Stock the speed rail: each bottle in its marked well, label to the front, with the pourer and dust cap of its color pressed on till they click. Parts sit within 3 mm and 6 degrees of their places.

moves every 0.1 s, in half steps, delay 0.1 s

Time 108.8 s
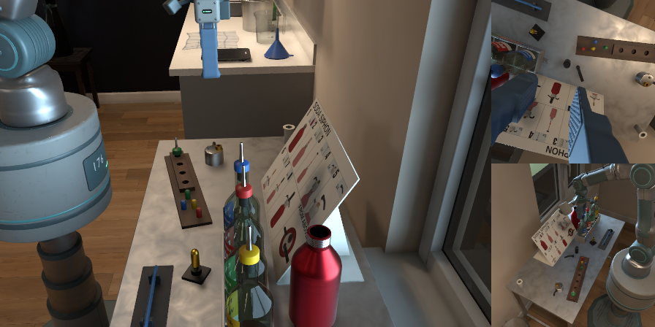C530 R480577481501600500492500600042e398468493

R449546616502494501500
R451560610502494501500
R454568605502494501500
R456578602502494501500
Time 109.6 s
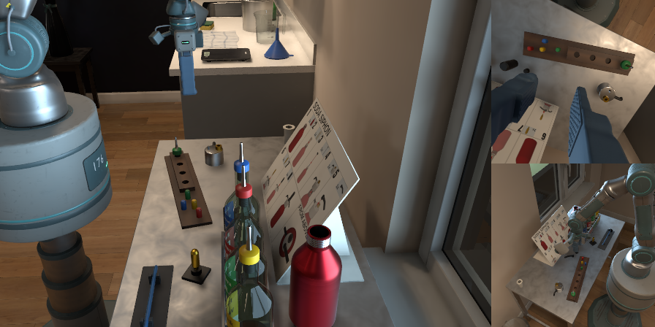C530 R462605525500600500483500599042e400468506

R460594588502494501500
R458594587503494499500
R457594584503494499500
R458594582503494499500
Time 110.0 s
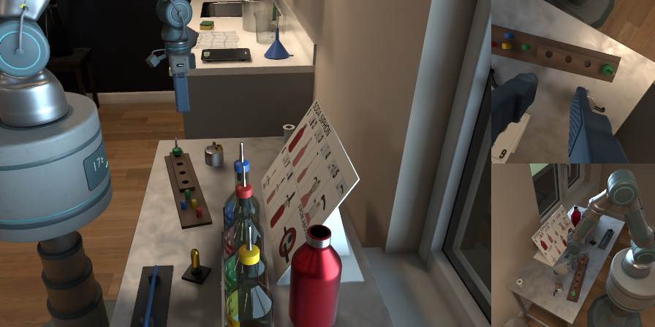C530 R454624543500600499479501598042e413475520

R460592579503494499500
R463582571
R467572559
R474558547502498501500
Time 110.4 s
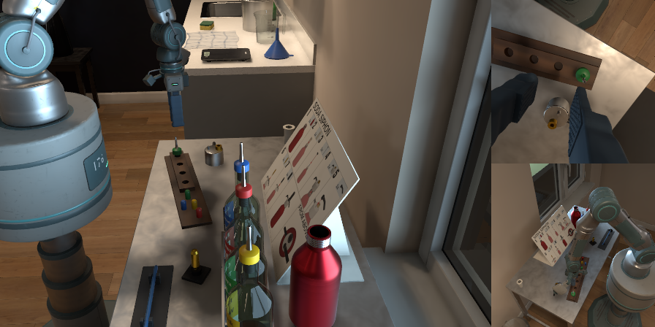C530 R447642559500600499476501597042e422487538

R481548535
R487532522
R490520513503500499500
hold
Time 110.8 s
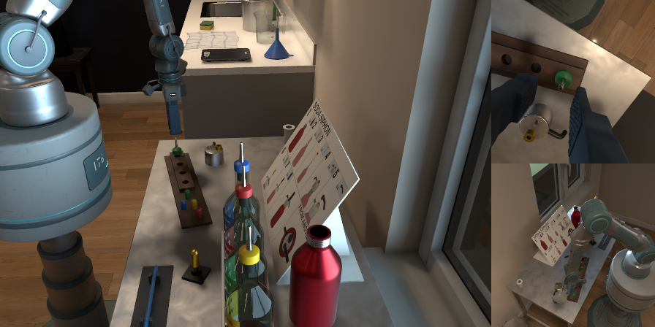C530 R444651566500600499475501597042e425495549

R497502501
R498498499
hold
hold
hold
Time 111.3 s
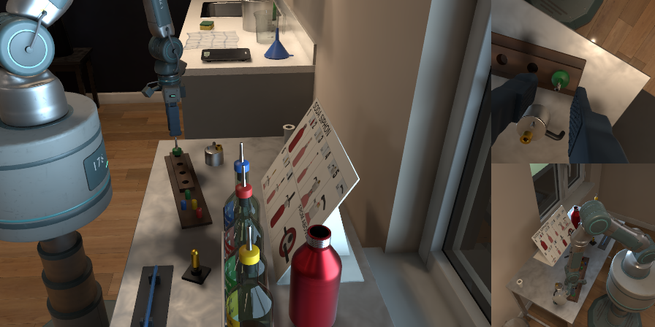C530 R444652567500600500475500597042e425496550

R498498496
R499498495
R499498495
hold
hold
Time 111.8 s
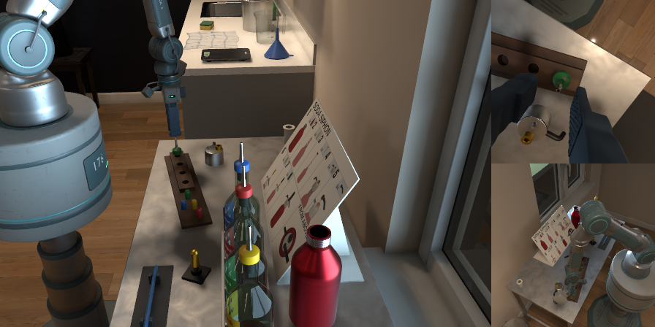C530 R444652566500600500475500597042e425496549

R499504497
R502512497
R503528495
R503542495
R500554496
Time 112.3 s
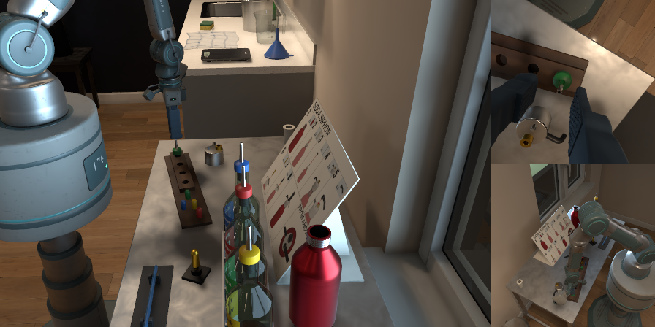C530 R444656566500600500475500597042e428499551

R498556499
R497548498
R498538496
R500524496
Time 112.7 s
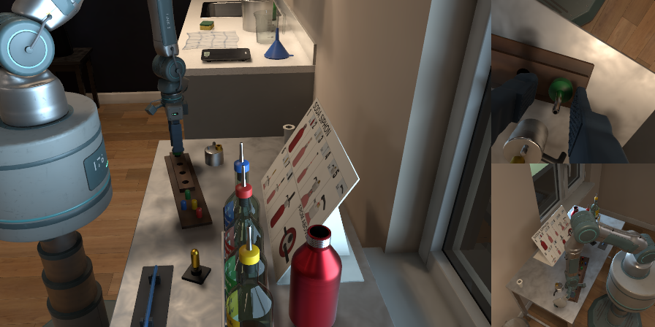C530 R444667565500600500475500597042e433509556

R499514497
R499504497
hold
hold
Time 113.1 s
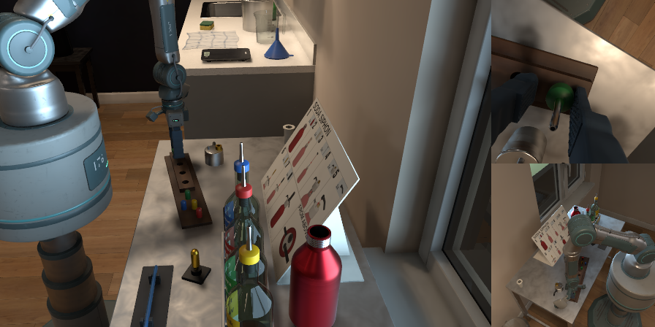C530 R445671565500600500475500597042e435512557

R497498498500500500460
R497498498500500500460
R498498499500500500460
R498498499500500500471
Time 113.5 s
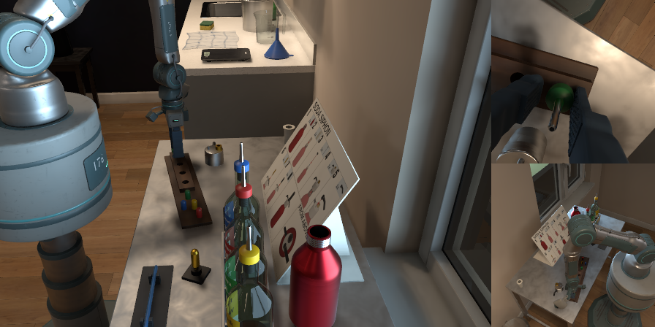C530 R445671565500600500475500597029e435512557

hold
hold
R498486499
R499472497
R501450491
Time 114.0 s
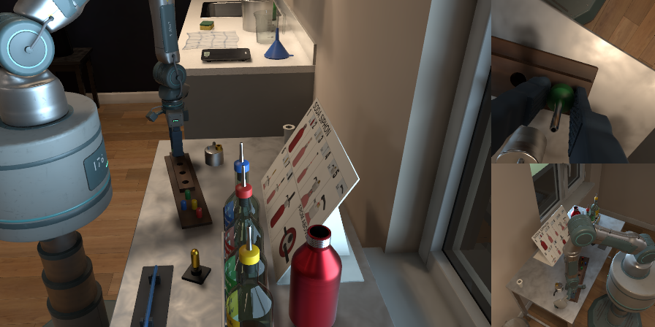C530 R445671565500600500475500597028e435512557

R501430482
R505410464
R509400442
R513398424
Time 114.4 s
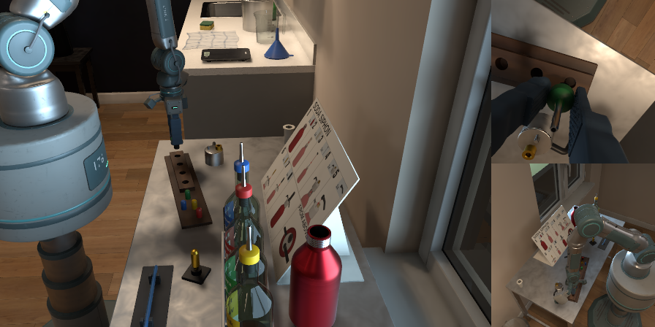C530 R445657561500600500475500597028e430500549

R515402409
R518410399
R519418393
R521428387
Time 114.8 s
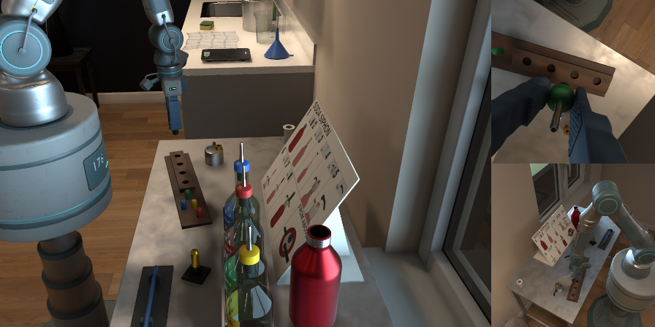C530 R448637544500600501475499597028e422482528

R519434381
R521440378
R523444374
R524450373
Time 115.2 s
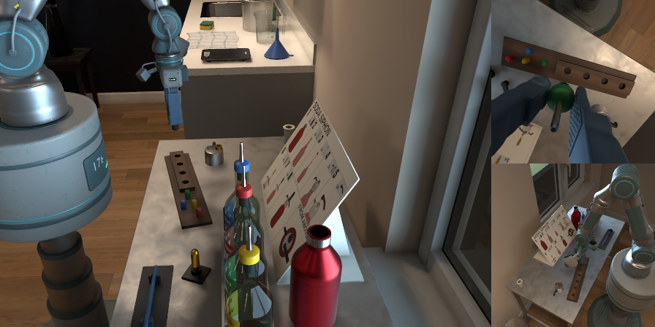C530 R453623520500600501475499597028e412473509

R524454373
R524456373
R527458372
R528460370497504501500
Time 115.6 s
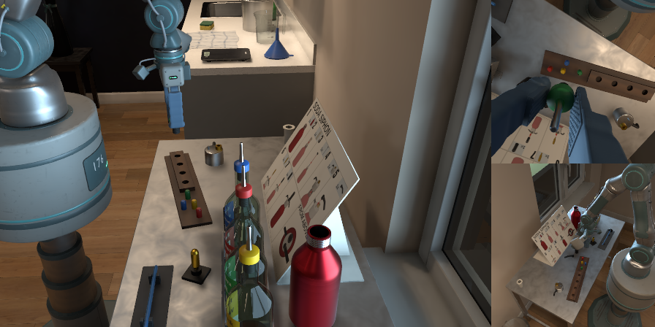C530 R458613494500600502475499597028e405470496

R531464370497508501500
R531466370497508501500
R533468371497508501500
R534468372496510500500
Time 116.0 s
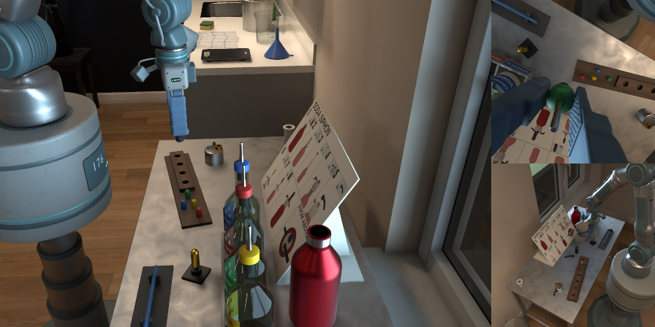C530 R464606467500600502479498598028e404470487

R537470371496510500500
R540474370497510501500
R542478371498510499500
R548480373498510499500
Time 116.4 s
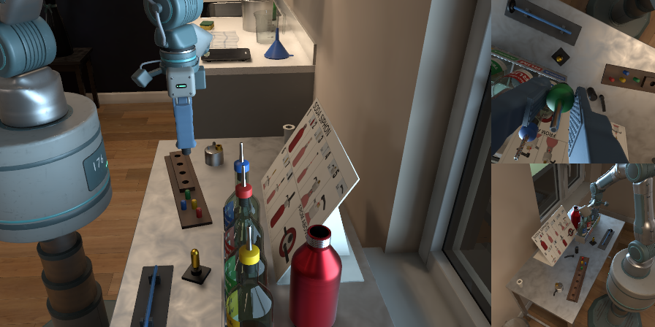C530 R471600440500600502486498599028e409474476

R553482376498510499500
R562490381497510501500
R565498390497508501500
R569506408498506499500
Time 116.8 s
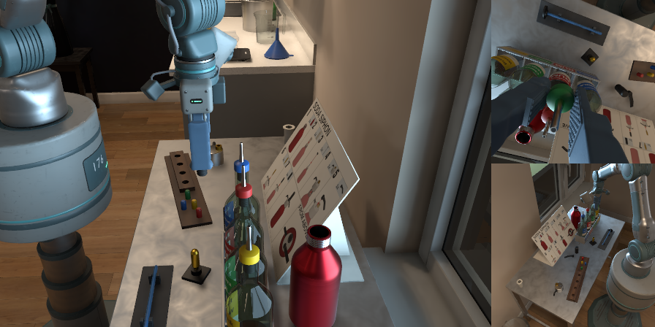C530 R482596414500600502493498600028e417482463

R565512427497506498500
R557518450
R545522471
R529522487
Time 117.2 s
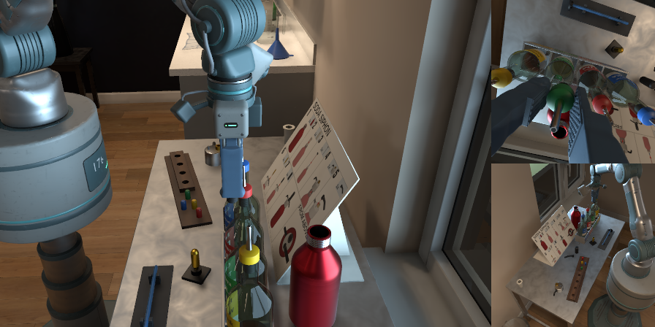C530 R495599398500600502497498600028e428494453

R512518495
hold
hold
hold
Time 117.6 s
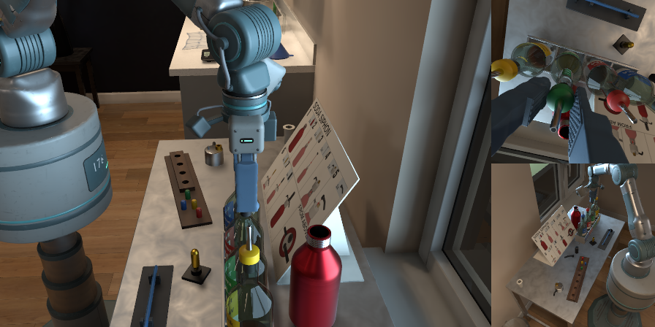C530 R499603396501600501497499600028e431499450

hold
R498498503
R499498506
hold
hold
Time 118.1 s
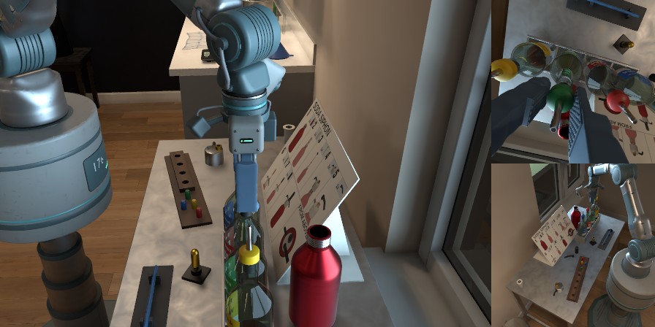C530 R499603396501600501497499600028e431499451

hold
R497504501
R496512500
R496518500
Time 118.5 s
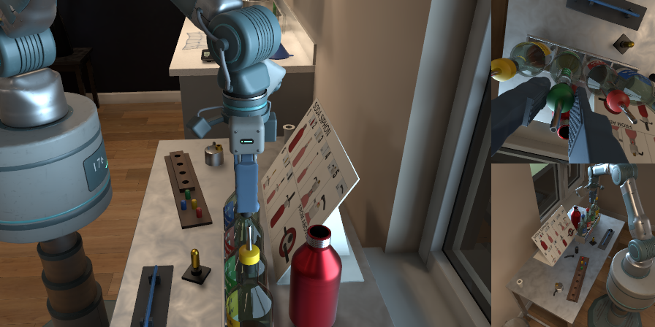C530 R499604396501600501497499600028e431499450

R497516501
R496516502
R498516503
R498520503
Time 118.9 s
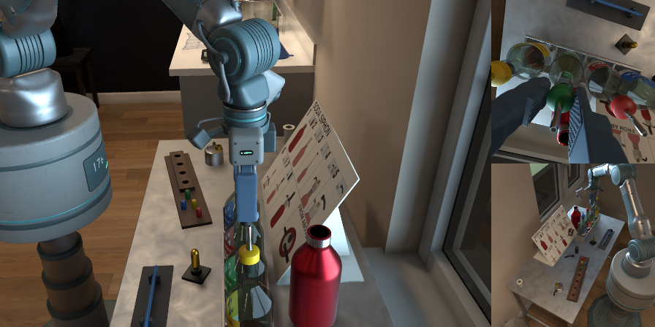C530 R499608396501600501497499600028e432500450

R498522503
R496524502
R497522501
R496520502
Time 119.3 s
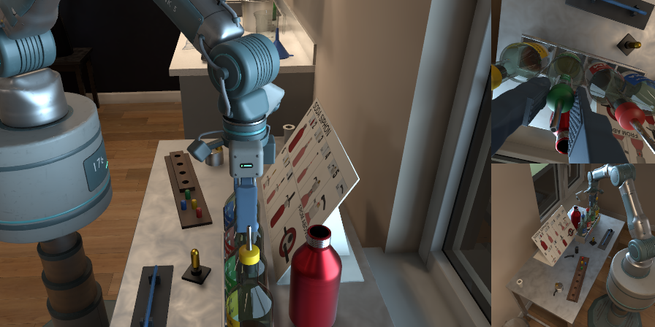C530 R499613396501600501497499600028e433502449

R498526503
R498532503
R496536502
R496536502
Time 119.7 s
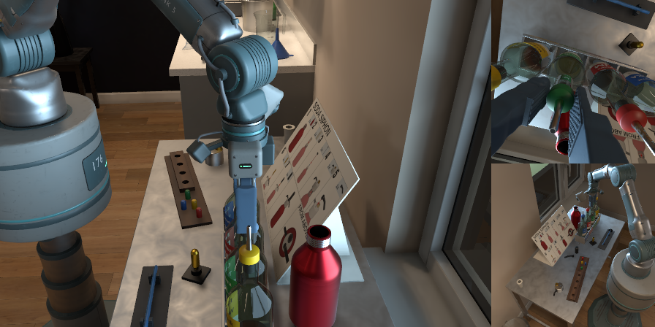C530 R499613396502600499497501600029e434503448

hold
hold
hold
R496512502
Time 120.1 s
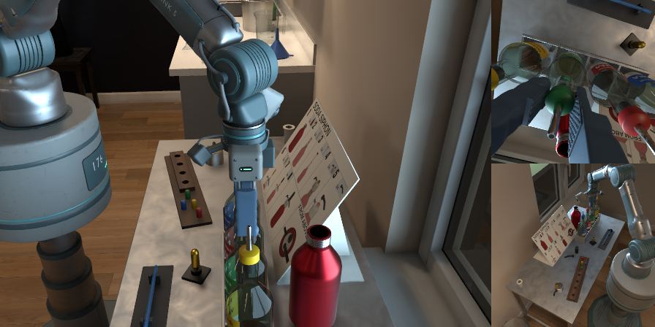C530 R499614396501600499497501600028e434503448

R496502502504500500507
R496500502
R495500504504500500514
hold
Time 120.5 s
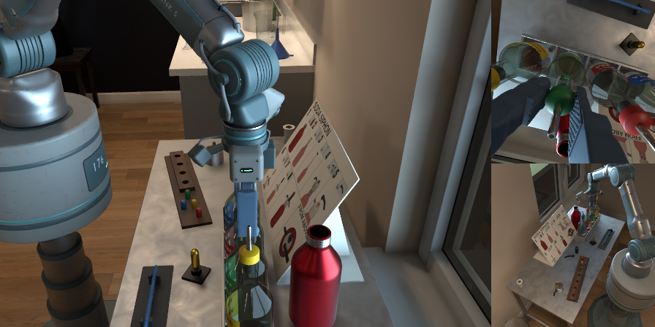C530 R499615396501600500497500600033e434503448

R496496502500500500500
hold
R498494503
R499492506
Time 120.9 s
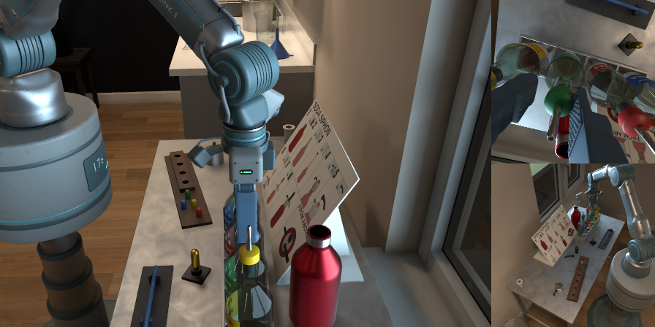C530 R499615396501600501497499600042e434503448

R498488508
R498482508
R497474505
R498456503
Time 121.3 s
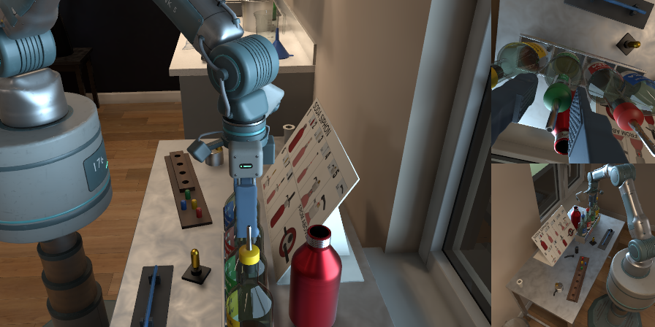C530 R499612397501600501497499600042e433502449

R498434503
R497408505
R494394515500498500486
R484394539500496500500
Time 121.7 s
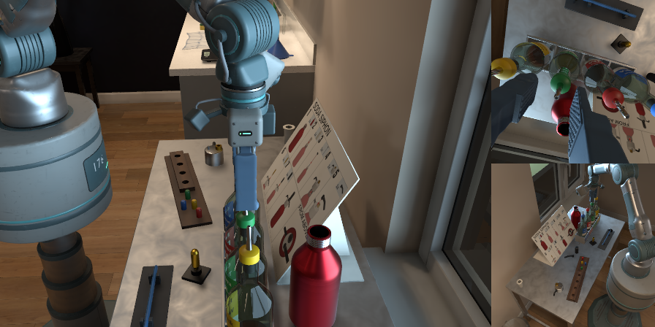C530 R499598397501600501497499600042e430497452

R475406569500494500500
R463432597499492502500
R459458613499492502500
R456484621502492501500
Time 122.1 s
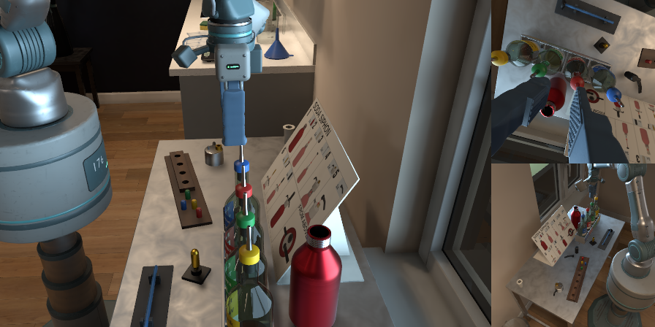C530 R493581413501600500492500600028e421484463

R458502622502492501500
R457522619502492501500
R458538617502492501500
R460554614502492501500
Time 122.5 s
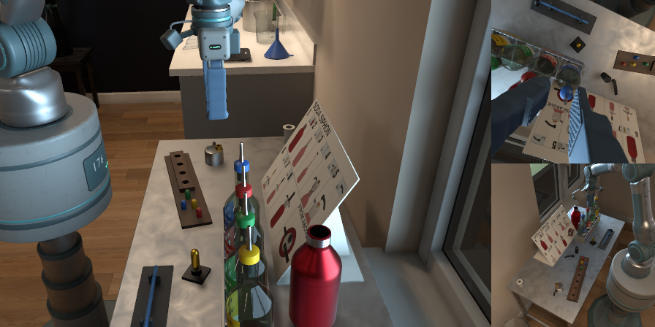C530 R485583437501600500486500599028e411475476

R463566606502492501500
R465578598502492501500
R468586588500492500500
R471594580501492498500
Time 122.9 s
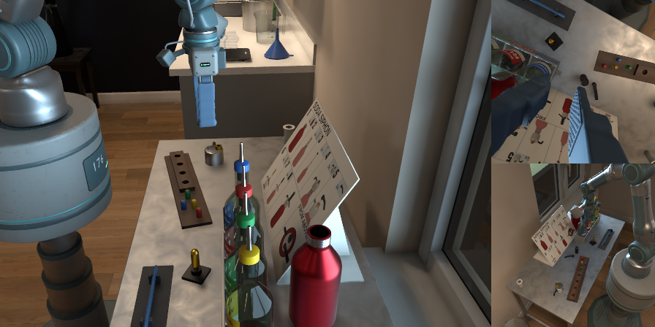C530 R478598459500600500481500598028e409472484

R471600571503492499500
R474606564503494499500
R477610558
R478612552500498500500
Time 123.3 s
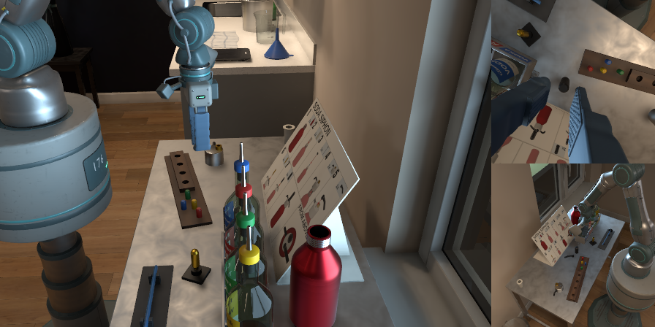C530 R473620473500600500476500597028e419476486

R480614549
R482612543
R483608536
R486596527
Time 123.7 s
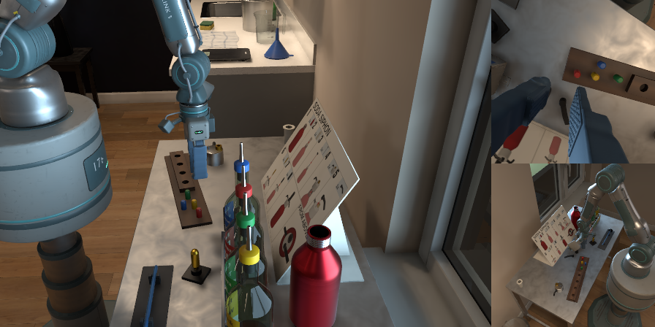C530 R470644483499600499475501597028e437488488

R489584522
R494568515
R495552509501500498500
R495534504
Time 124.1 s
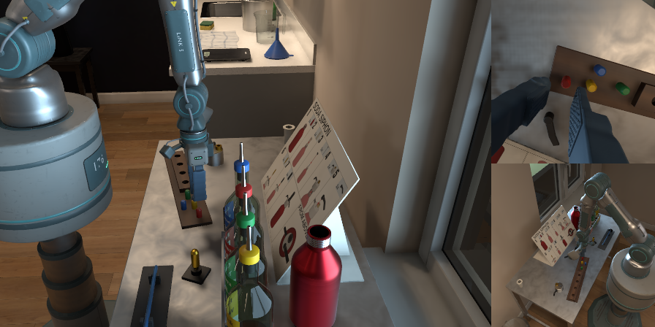C530 R468662487499600499475500597028e450502489

R497520501501500498500
hold
R500500500
hold
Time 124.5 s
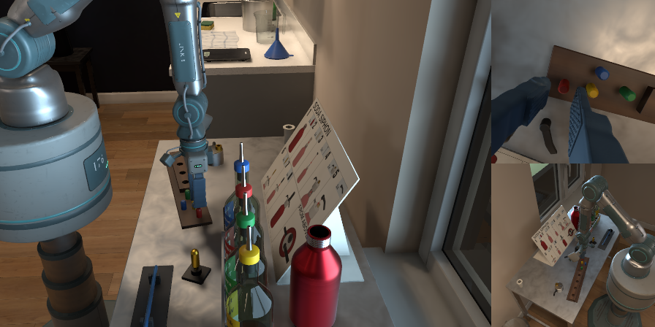C530 R468666487500600500475500597028e454507489

hold
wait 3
R498498499
hold
hold
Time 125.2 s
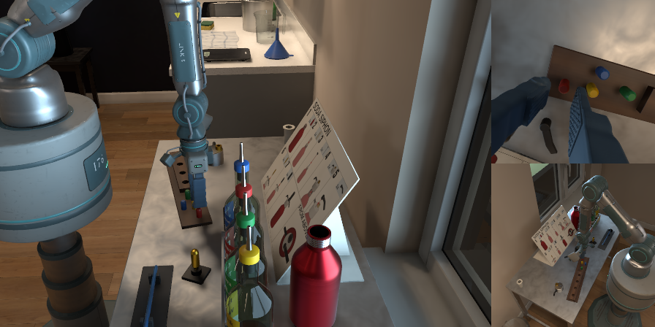C530 R468666487500600500475500597028e454507489

R497498501
hold
R498504499
R499512497
R500526496
R499538495
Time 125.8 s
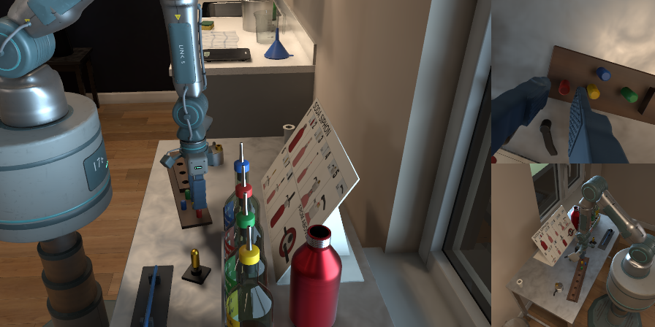C530 R468667486500600500475500597028e455508488

R499538495
R500528496
R499514497
hold
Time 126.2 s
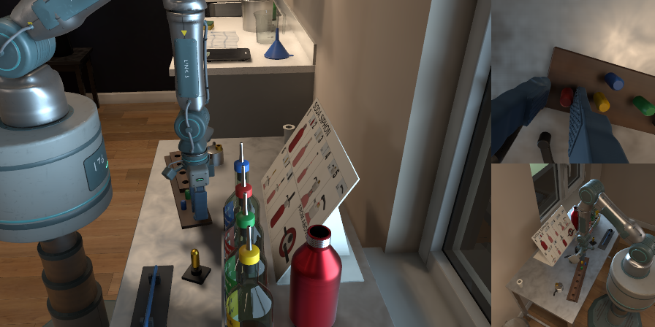C530 R469675485500600500475500597028e459515487

hold
hold
R499498502500500500472
hold
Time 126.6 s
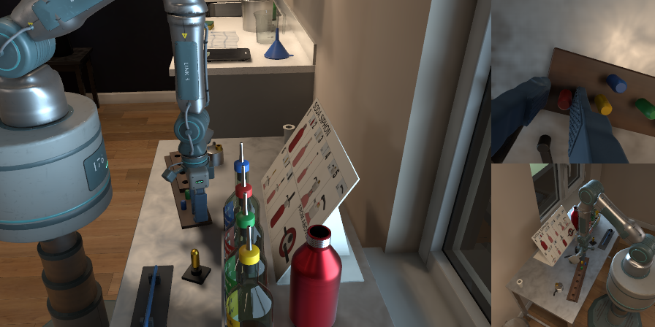C530 R468675485500600500476500597028e459516487

hold
hold
hold
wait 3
R498488499
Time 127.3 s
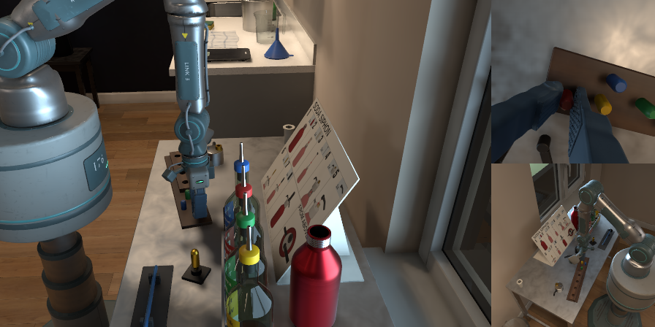C530 R468675485500600500476500597014e459516487

R498474499
R498452492
R497432482
R501410463
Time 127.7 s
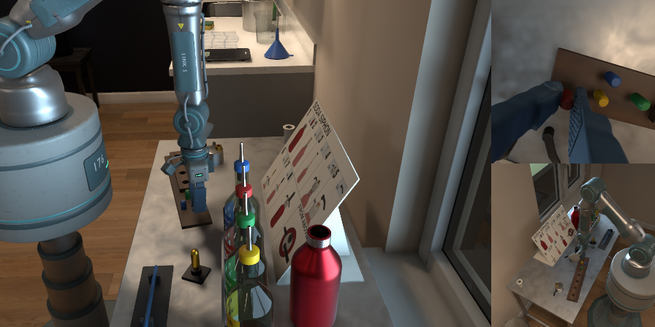C530 R468669484500600500475500597014e457512487

R504396451
R509388438
R510388432
R515388428
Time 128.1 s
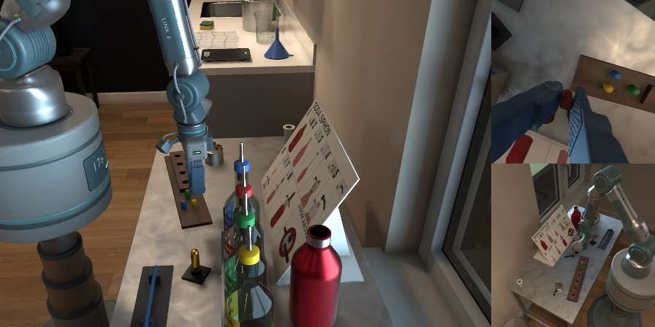C530 R470647473501600501475499597014e442495482

R517390424
R521390422
R522392420
R525394419499500502500
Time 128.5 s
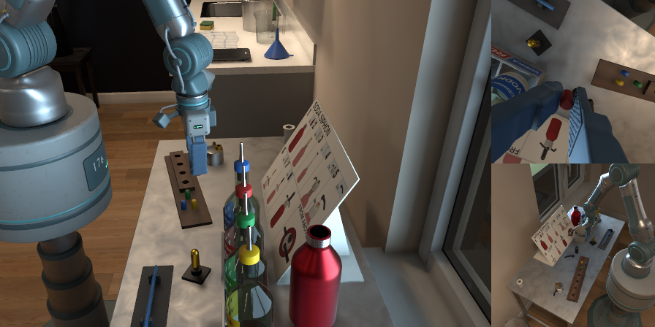C530 R474624457501600501475499597014e425482477

R527396419
R534400415
R538404413499500502500
R545414413
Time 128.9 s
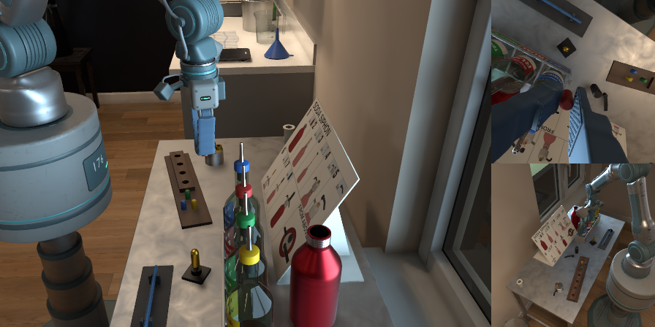C530 R480603440500600502475498597014e416477475

R551424414
R554442421500502500500
R555460430
R549482445
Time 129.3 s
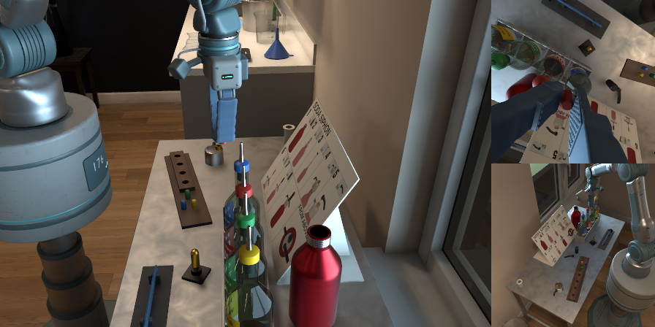C530 R490589423500600503476497597014e418480469

R540496461
R522506478
R510510492
R500508500
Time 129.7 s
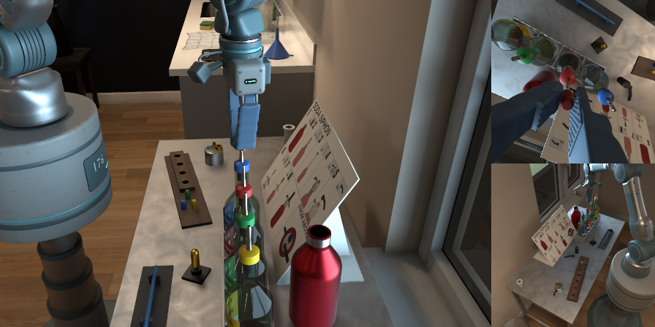C530 R497589415500600503476497597014e424486463

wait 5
R498496503
hold
hold
hold
R498506503
R497514505
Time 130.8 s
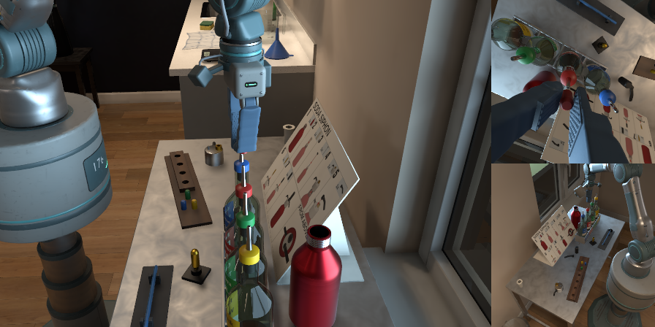C530 R498590415500600502476498597014e425487463

R499522506
R500522504
R498520503
R496516502
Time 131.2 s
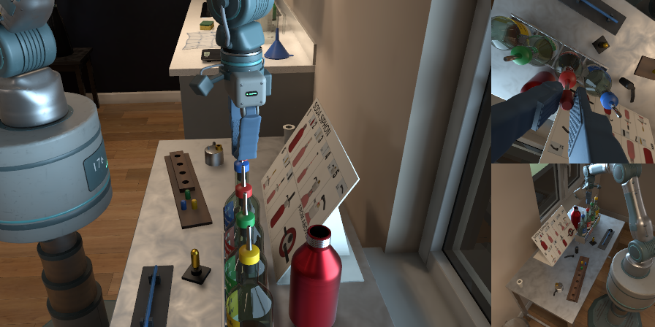C530 R498594416500600502476498597014e426488462

R496516502
R498518503
R498522503
R498524503
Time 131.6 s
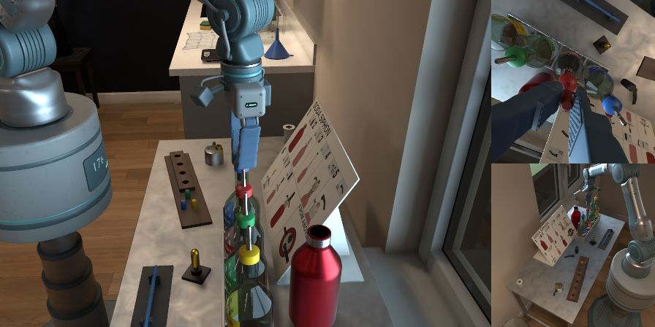C530 R498598416500600502476498597014e427489461

R498522503
R498520503
R497524505
R496528507
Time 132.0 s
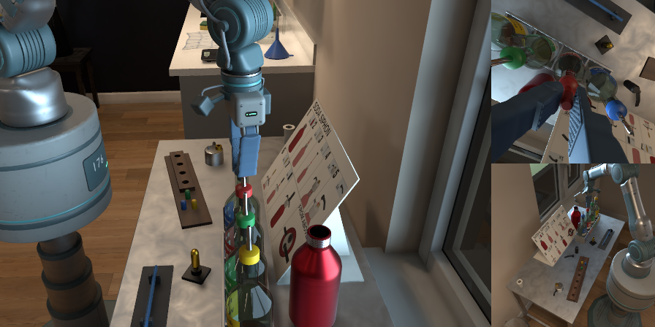C530 R498601415501600501476499597014e429490461

hold
hold
hold
hold
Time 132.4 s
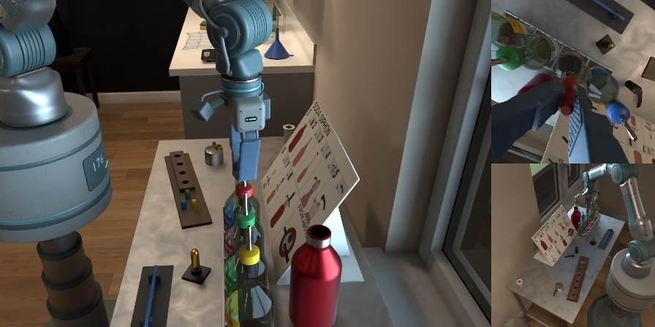C530 R498604415501600501476499597013e429491460

R497506505
R497500505501500503507
hold
R497500505502500501514
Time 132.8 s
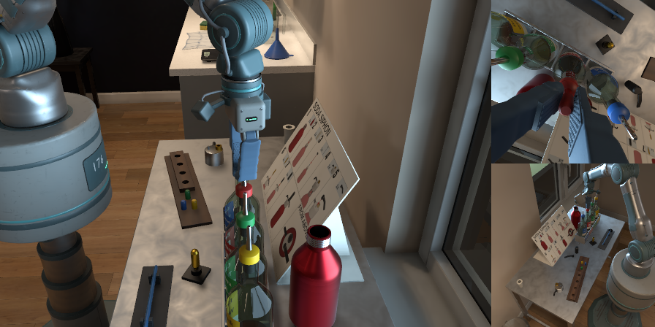C530 R498604415500600501476499597013e429491460

R495500504
hold
hold
R498494503
